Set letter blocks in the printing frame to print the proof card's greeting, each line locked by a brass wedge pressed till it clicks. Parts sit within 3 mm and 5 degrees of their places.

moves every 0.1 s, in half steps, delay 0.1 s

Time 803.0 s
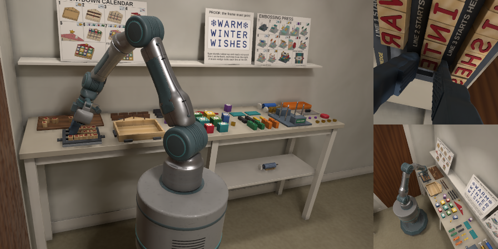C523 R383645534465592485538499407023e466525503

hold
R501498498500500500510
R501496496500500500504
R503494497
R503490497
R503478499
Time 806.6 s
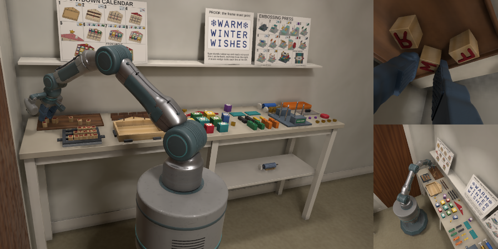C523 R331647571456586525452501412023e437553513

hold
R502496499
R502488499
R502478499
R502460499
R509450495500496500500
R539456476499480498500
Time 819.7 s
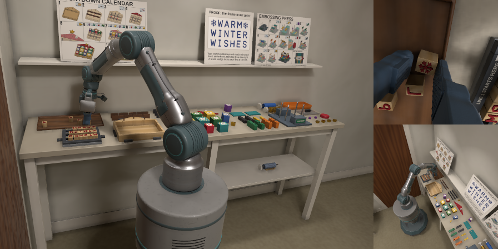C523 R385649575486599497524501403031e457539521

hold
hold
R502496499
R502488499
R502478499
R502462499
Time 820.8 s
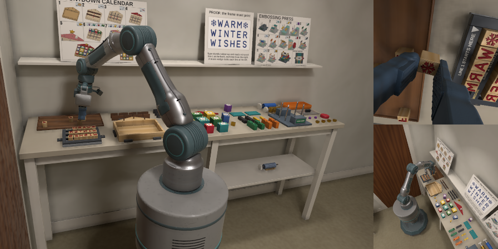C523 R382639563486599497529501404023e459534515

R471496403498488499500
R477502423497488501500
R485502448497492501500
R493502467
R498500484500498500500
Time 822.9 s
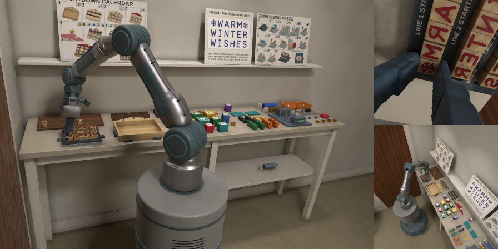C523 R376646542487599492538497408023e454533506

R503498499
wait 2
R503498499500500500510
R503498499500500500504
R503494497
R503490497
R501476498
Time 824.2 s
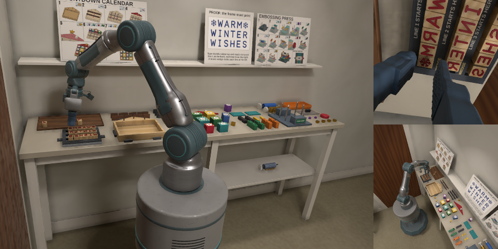C523 R382637544487599492527496404028e461528504

R623462532495566489500
R625468534494566490500
R626474532495566490500
R628480534496568491500
R628486534499568490500
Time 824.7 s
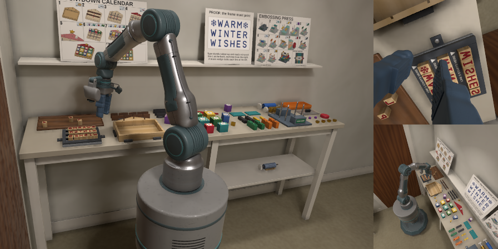C523 R413627552490599494469491405031e481518500

R629494537497568490500
R628500536499566491500
R629508538498566491500
R627514537500566492500
R626522538500566493500
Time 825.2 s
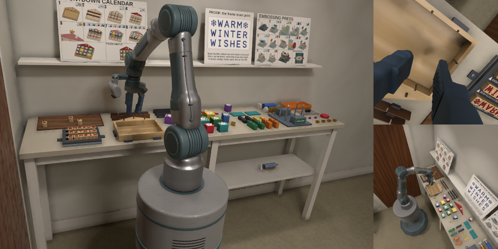C523 R446627562493600497420493440031e495514496

R626526537500564491500
R625532537501564492500
R623536536502562492500
R622540535503562492500
R610540530502556494500
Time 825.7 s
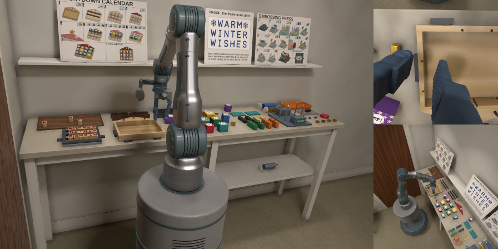C523 R477634571497600499400497494031e502513499

R594538527502546494500
R568532520501534496500
R544524512501522496500
R523512506503512497500
R509504501
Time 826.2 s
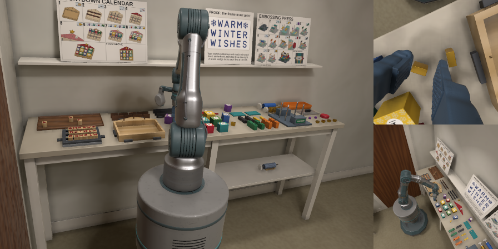C523 R499643578499600500405499531031e507516507

hold
hold
hold
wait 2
R497498499
hold
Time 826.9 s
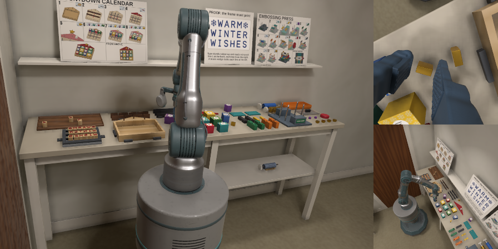C523 R500644578500600501405500532031e507516507

hold
hold
R502506499498502501500
R502516499498504501500
R502524499
R502524499
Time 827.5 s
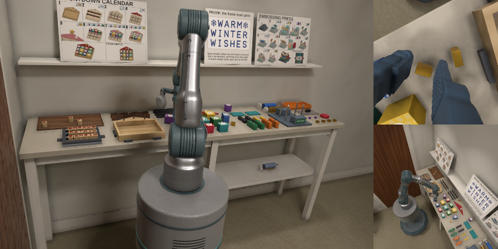C523 R500646578500600500406500534031e507516509

R501520497
R499514498
R499506498
R500500500500500500484
hold
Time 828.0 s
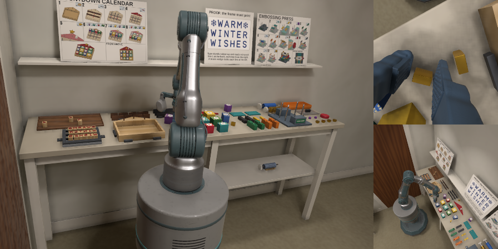C523 R500651578500600500406500534031e506518513

R499498498
hold
hold
hold
hold
R501490497500500500490
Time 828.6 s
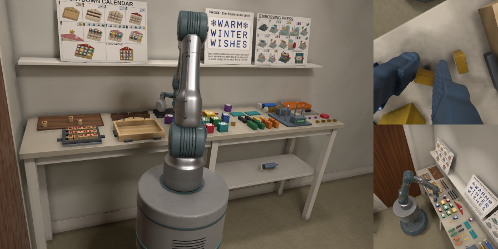C523 R500651578500600500406500534023e506518513

R501480497
R500462500
R492450496500502500500
R458442486500508500500
R419444473499514498500
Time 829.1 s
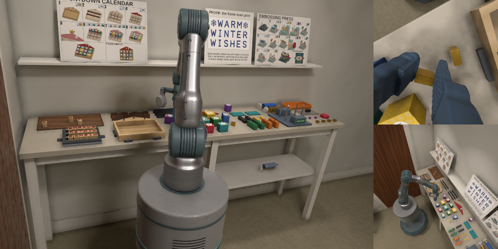C523 R499643578500600500406500535022e507516508

R393450465499518498500
R387456462500520500500
R389460462499522503500
R387464462499522503500
R386470462499520503500
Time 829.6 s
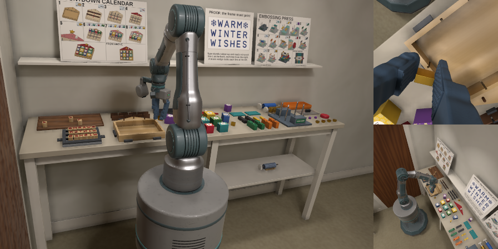C523 R472631569501600500414501551022e501513497

R386474461499520503500
R385480460499522503500
R384484461500522503500
R383490460500522503500
R385494459500522503500
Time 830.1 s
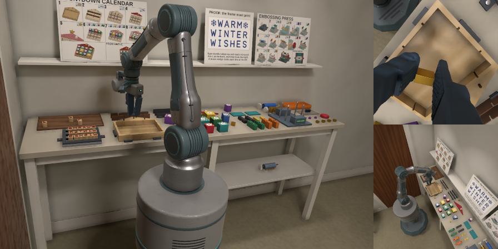C523 R442626559501600501425500566022e494514495

R384500458500522503500
R382506460499520501500
R385512460499520501500
R386518461499522502500
R386522461499522504500
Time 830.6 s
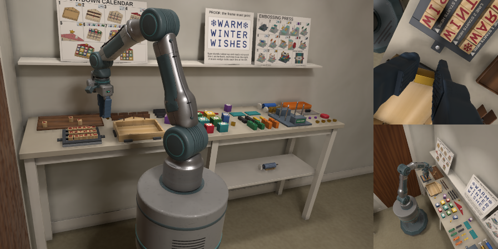C523 R411627549501600500439500579022e479518498

R388526461499522504500
R389530460501522503500
R392534462501520503500
R404534467499518502500
R424530473499514502500
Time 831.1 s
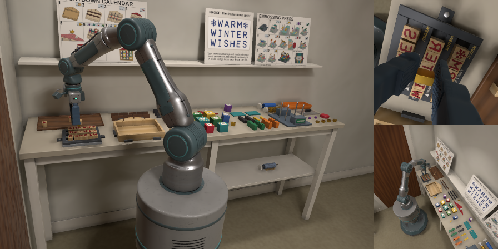C523 R382635539500600500455500589022e460527500

R451522481501510503500
R472514490
R489506495499502502500
hold
hold
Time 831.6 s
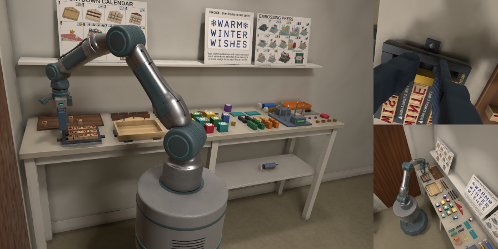C523 R373640536500600500461500592022e451533500

hold
hold
hold
R504496500
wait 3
R503508499504500502500
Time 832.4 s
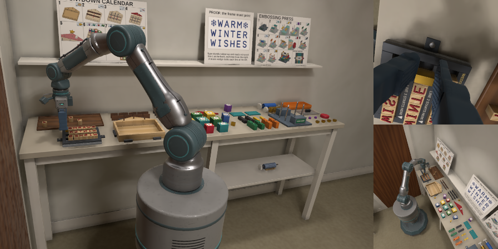C523 R373640536500600500461500592022e451533501

R503520497507502503500
R503522497
R503516499
R504512502
R503512499
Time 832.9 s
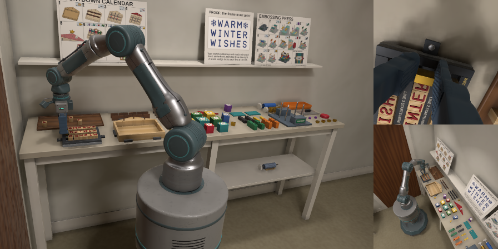C523 R373644536498600503462496592022e450534500

R503510499
R503508499
R503502499
hold
hold
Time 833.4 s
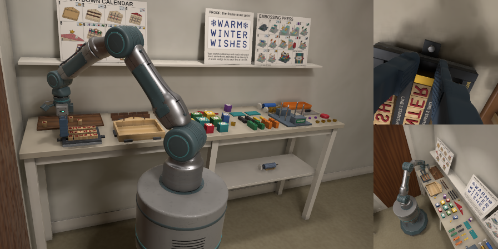C523 R373647536498600503462497592022e449535501

R503498499500500500510
R501498498500500500504
hold
hold
R502494501
R502490501
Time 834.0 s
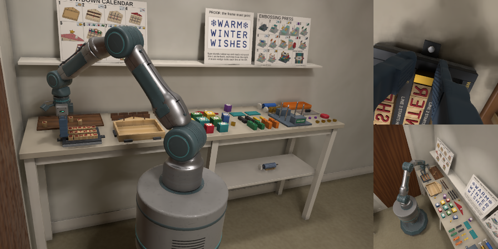C523 R373647536498600503462497592027e449535501

R502480501
R503468499
R506464490
R512474475496500498500
R512492470494498498500
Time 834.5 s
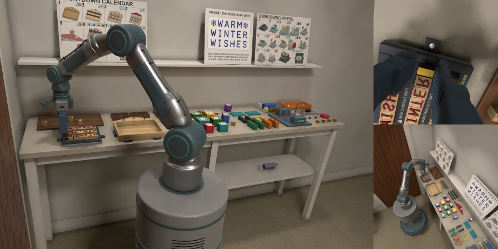C523 R374641535498600503462497592027e451533500

R509508484
R504514495
R503516499
R502516496
R503516497
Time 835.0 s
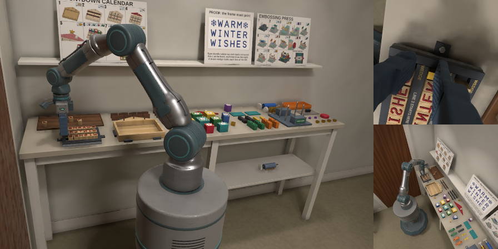C523 R375643532499600501461499592027e451532499

R503518499
hold
hold
hold
R503504497
R503488497
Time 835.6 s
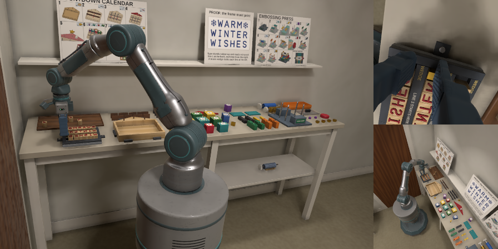C523 R375644532500600501461499592027e451533499

R503470497
R508452501500498500504
R542440513500482500500
R577436528500464500500
R604440538499452502500
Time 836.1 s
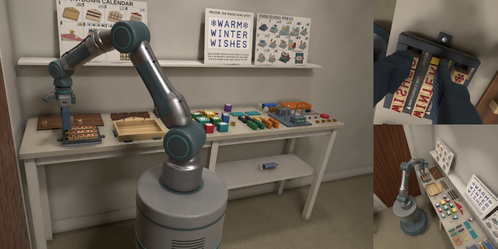C523 R380635534500600501453499588031e455529498

R606450540500448500500
R609456540501446498500
R609456538501444498500
R612458539500442500500
R612462539499442498500
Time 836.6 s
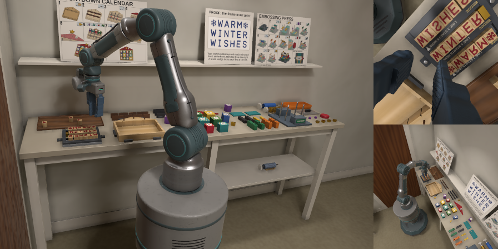C523 R407622545498600501418498557031e477518496

R614466539501440497500
R615470539501436497500
R618474538501432497500
R618480538501430498500
R614486536502426498500
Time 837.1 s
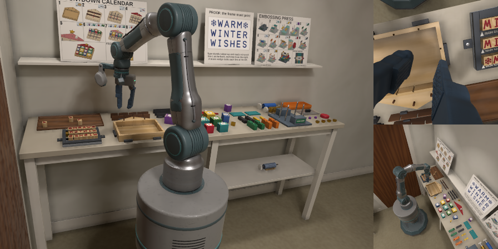C523 R437615555499600500400499503031e494513491

R613492535500424498500
R608504532500422498500
R602514529501420496500
R594524526502416496500
R587534524501416498500
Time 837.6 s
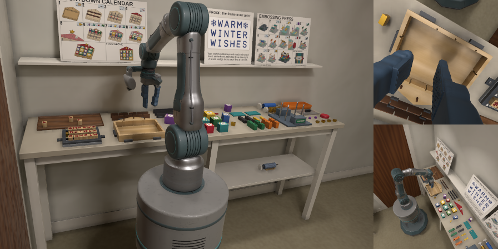C523 R464616564499600500421499438031e503511487

R579546523501414499500
R573556520502412499500
R567566516501410497500
R561574515501412497500
R550574514502424498500
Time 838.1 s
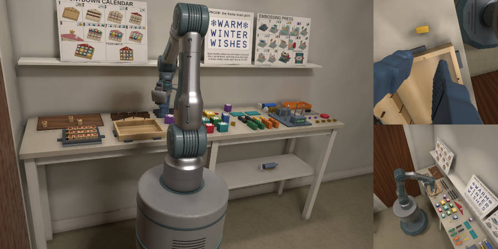C523 R483630569499600499488499401031e504512493

R539568510502438498500
R524550506502458498500
R512530502502478498500
R506512501502492499500
hold
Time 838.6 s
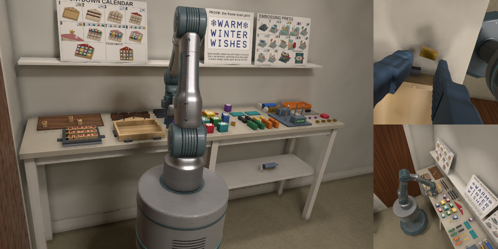C523 R490644571500600500529500404031e504514503

R501498498500500500500
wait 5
R498500499
hold
R499498498
hold
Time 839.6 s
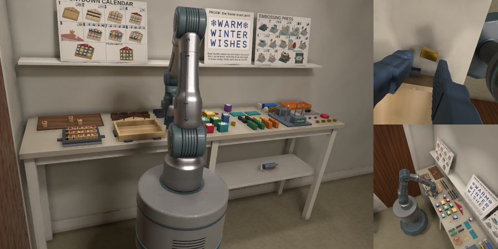C523 R490644572500600500529500404031e504515504

hold
R500502500500506500500
R498506499500510500500
R499508498
R500510498
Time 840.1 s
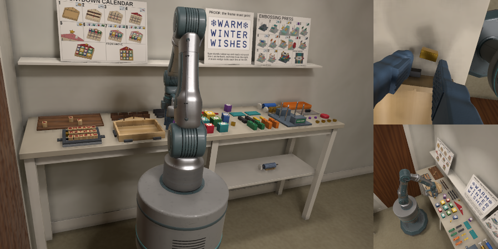C523 R490645571500600500525500403031e504515504

R500516498
R500522498
R500520498
R500514498
R500506498
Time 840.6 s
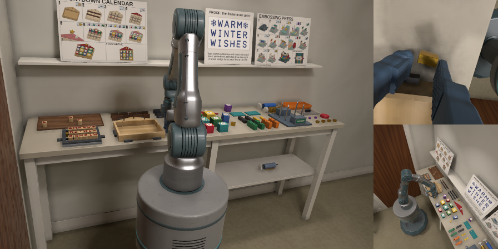C523 R490650572500600500525500403031e503516508

R500502498502502500484
hold
R500498498500500500500
hold
hold
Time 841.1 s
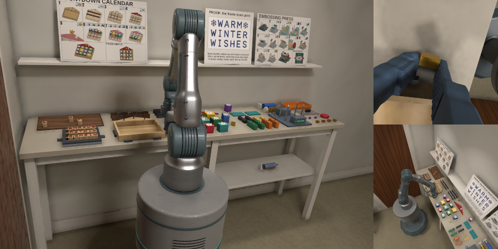C523 R490651571500600500524500403023e503516508

hold
R500496498
R500488498
R500478498
R500462500
R496446499
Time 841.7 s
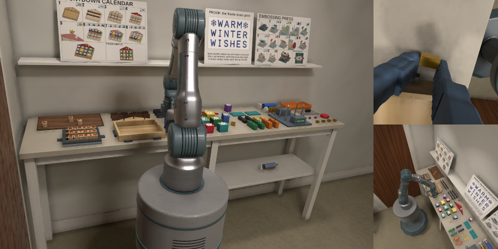C523 R490648571500600500525500403023e503516507

R480420497500498500500
R458400496500496500500
R437394495500494500500
R421404492500494500500
R407420485499494502500
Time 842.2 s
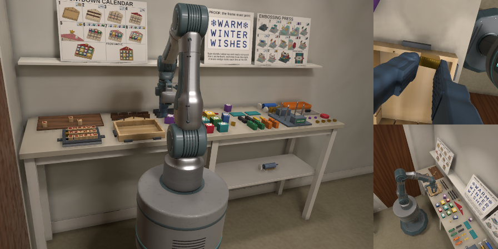C523 R480626571501600501527501404023e504512494

R394438479499494502500
R385460473498494501500
R380478470498494501500
R378496468
R379506465499496502500
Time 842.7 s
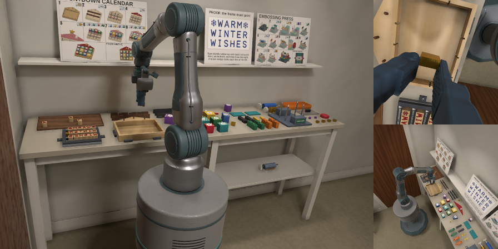C523 R452614565501600501532500405023e499512491

R380514463499496502500
R382520462499496502500
R383526464499496504500
R384530463
R384534463501496503500
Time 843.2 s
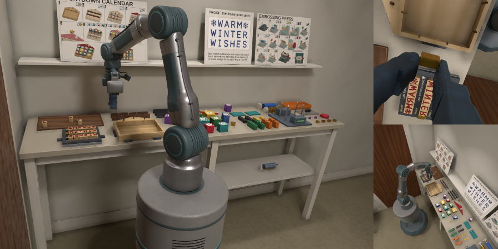C523 R421619556501600500535500406023e486515497

R384536462
R386540462499496502500
R388542462
R390544464
R392544464500498504500
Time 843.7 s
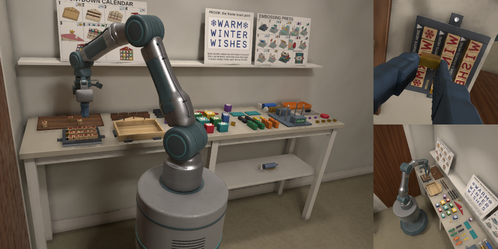C523 R391629547501600500537500407023e466524501

R407544468
R427540473501498503500
R451530483499498502500
R472520489
R489508495
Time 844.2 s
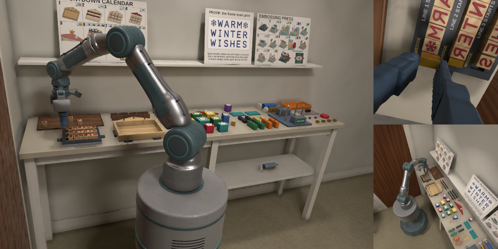C523 R371639540500600500539500408023e450535502

R499502497
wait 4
R503496499
hold
hold
R503508499498500499500
R503518499497502497500
R503522499497502497500
